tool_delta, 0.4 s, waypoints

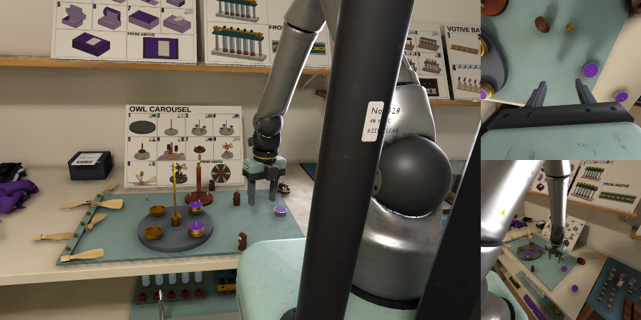R 78 414 763, 0 100 0, 90 0 45, 58. Camera 1295, 1 36 93, 100 -4 0

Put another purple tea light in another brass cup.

R506569513499501514500
